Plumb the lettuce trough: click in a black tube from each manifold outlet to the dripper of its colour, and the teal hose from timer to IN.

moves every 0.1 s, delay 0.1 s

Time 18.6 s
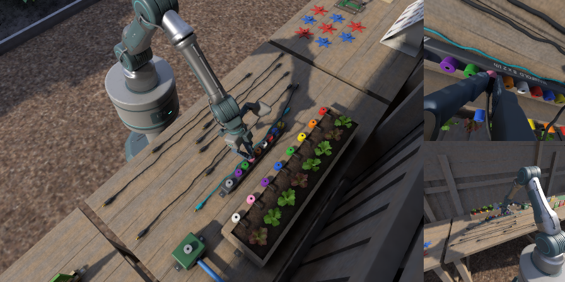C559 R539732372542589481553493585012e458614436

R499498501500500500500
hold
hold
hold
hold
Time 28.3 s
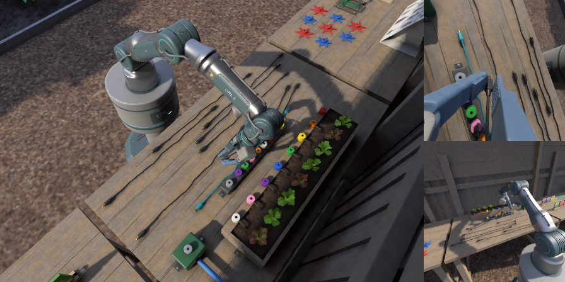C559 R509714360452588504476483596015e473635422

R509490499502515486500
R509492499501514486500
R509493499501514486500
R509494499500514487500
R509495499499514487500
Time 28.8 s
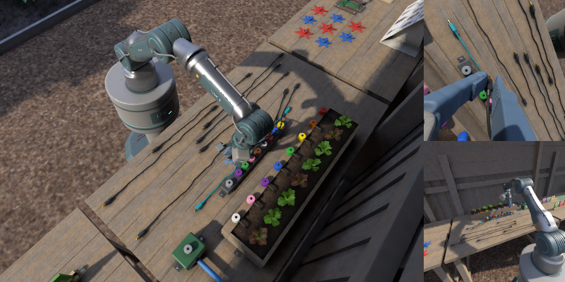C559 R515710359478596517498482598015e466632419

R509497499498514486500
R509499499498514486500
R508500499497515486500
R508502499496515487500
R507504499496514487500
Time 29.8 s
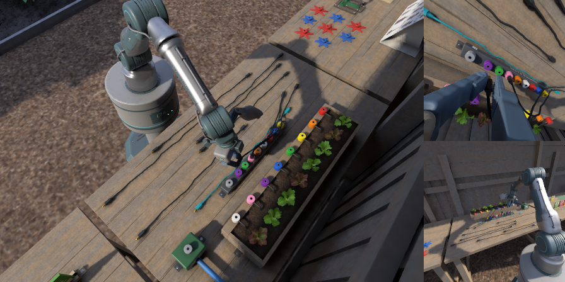C559 R524714357531595502541484590015e451616427

R504524499495510493500
R503527500497505496500
R501518500
hold
hold
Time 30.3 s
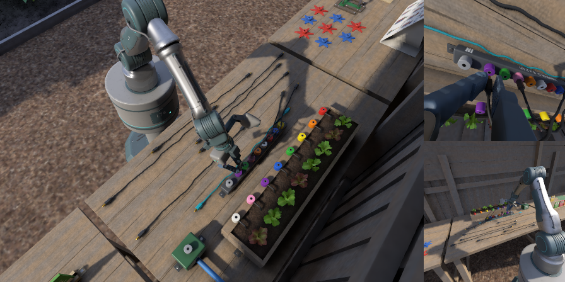C559 R526726357541591490553486584015e451615428

R499498501
hold
hold
R500499501
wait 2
R500498501
hold
R500499501
R499501501
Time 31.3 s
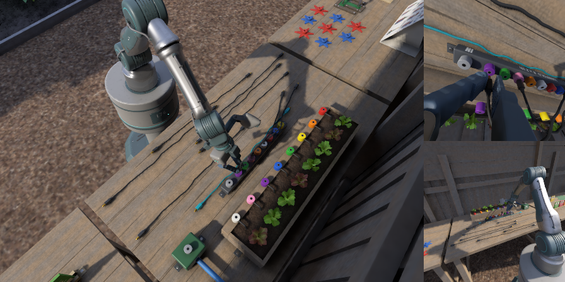C559 R526726357541591490553486584015e451615428

R499503501500500499500
R499504501
R499504501
R499504501
R500505501
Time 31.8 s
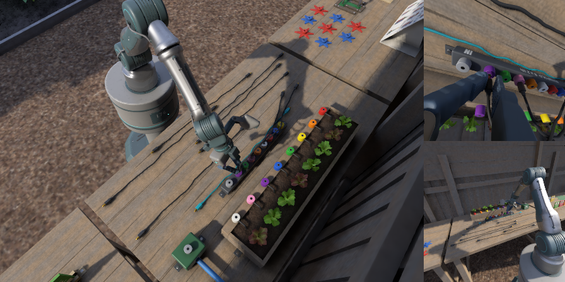C559 R526728357542590490553485584015e451616427

R500506501
R500507501499500501500
R500510501497500502500
R499513501497500503500
R498516502498500505500
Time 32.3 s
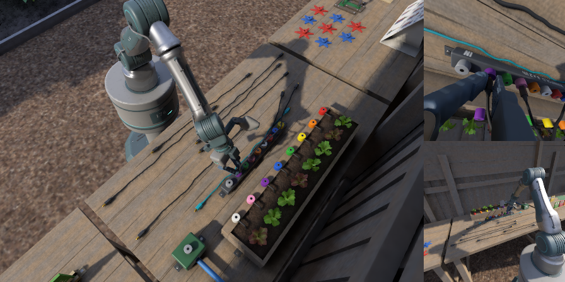C559 R526730356541590486553489584015e452616427

R497520503501500505500
R497523504503500504500
R497524505504500504500
hold
R499514503503500502500
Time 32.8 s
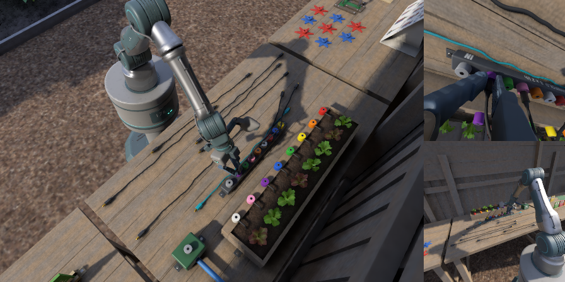C559 R525732357537591484554493584015e454617427

R500506502501500500500
R501501501500500500500
R501497500499500499500
R502495500
hold
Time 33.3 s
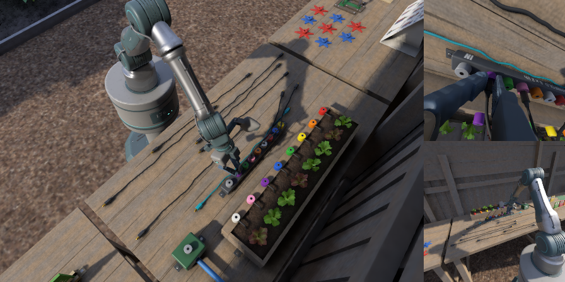C559 R525732357537591484554493584015e453617428

hold
R499498501500500500500
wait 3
R499498502500500500510
R499498501500500500505
hold
hold
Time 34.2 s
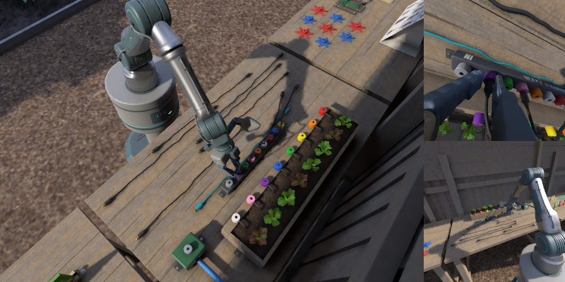C559 R525732357537592484554493584025e453616428

hold
R500499501
R498492502499500499500
R494476506
R491461512499500499500
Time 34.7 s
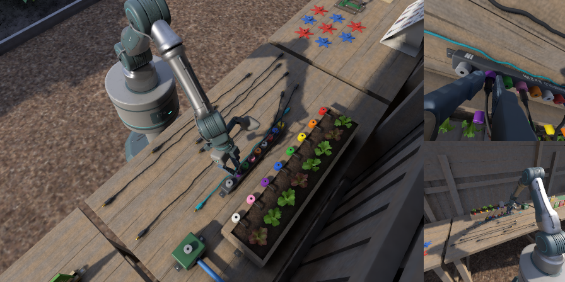C559 R525730357538591484554493584020e452616428

R492453522
R496456530502502502500
R503464534505506506500
R509473535508510508519
R513481534511512510500
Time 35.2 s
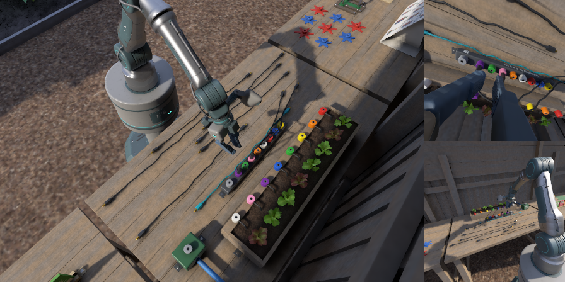C559 R523709371533593485559492580020e445605442

R514486532512513510500
R516490532512513509500
R518492533512512508500
R520494534513512507500
R522496535513513506500
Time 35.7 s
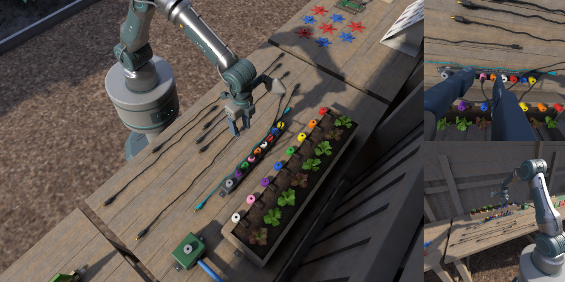C559 R532703388514599500578489562039e452607446

R524497536513513506500
R525499537514513505500
R526501537514513504500
R527503536514512503500
R528504536514512503500
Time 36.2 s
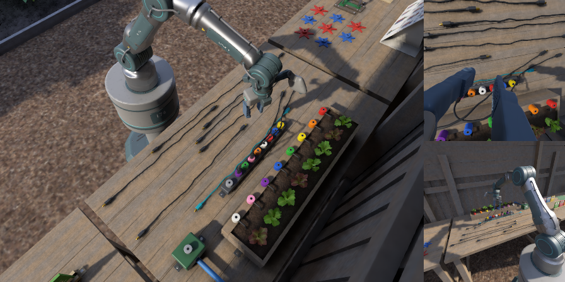C559 R545703407506598521592486537039e463613445

R528505536515513503500
R528506536515513502500
R529507536514513500500
R529508535514514500500
R529509534514514499500
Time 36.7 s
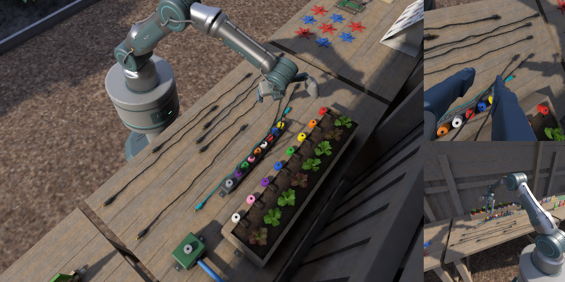C559 R561707427509590544598485510039e474621444

R529510533514513499500
R529510532514513498500
R528511531514514497500
R527512530514514497500
R526512528514514496500
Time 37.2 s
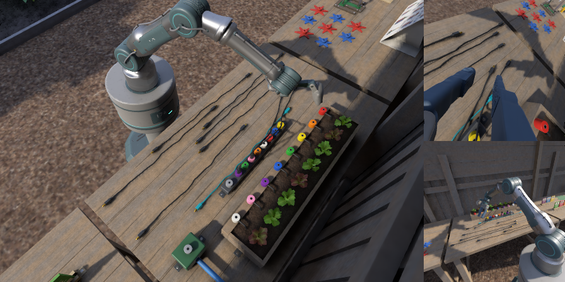C559 R577713445524576561597485481039e481628444

R525513526514514496500
R524513525513514495500
R523512524513514495500
R521512523513514494500
R522515522512514494500
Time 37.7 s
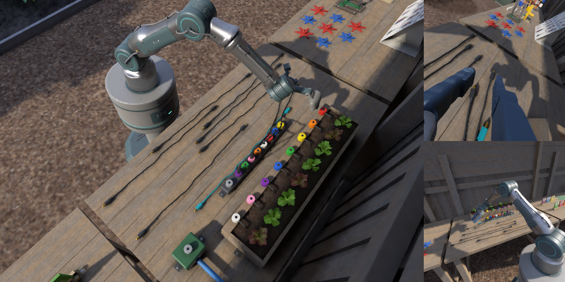C559 R591720459545557569588487454039e487632446

R525520526509511495500
R525525526506508496500
R520526522
R512521513501502499500
R505510505
